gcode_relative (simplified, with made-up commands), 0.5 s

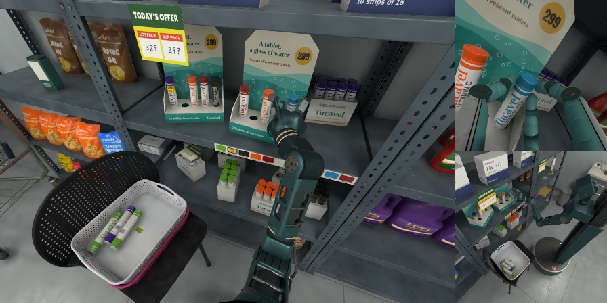R 681 -108 545, 95 -31 7, -31 -95 1, 25, tips 0 -35 157, 13 8 153, -10 6 153. Base. Head 9 43. Camera 112 13 851, 73 12 -68, 16 -99 0

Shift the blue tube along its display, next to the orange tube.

G91 G1 X-16.9 Y14.8 Z44.5 A-2.8 B-6.5 C2.7 S10.4
